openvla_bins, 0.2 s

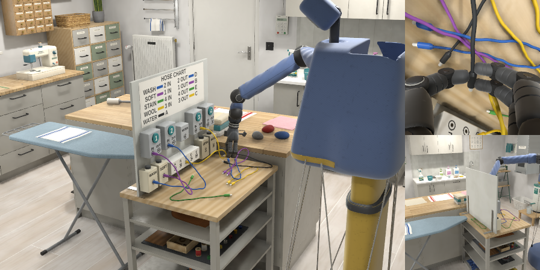R 155 124 2936, -13 95 29, 18 31 -93, 6, tips 0 -16 158, 15 11 160, -15 14 160. Base. Camera 1134, -2 -95 -32

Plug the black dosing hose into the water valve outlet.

150 100 117 126 120 135 0 128 128 128 128 128 128 128 128 128 128 128 128
